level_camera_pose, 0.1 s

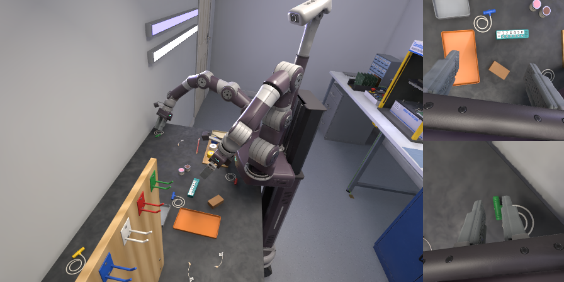R -282 794 1268, -37 82 -43, -75 1 66, 26. L 43 594 684, -38 89 24, 44 -6 89, 94. Base. Camera 860, 5 57 82, 100 -8 0
R430699567463582457425501566026 L511649421462589524544494589094 B500500500

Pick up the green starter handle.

R427702565463583457424500565025
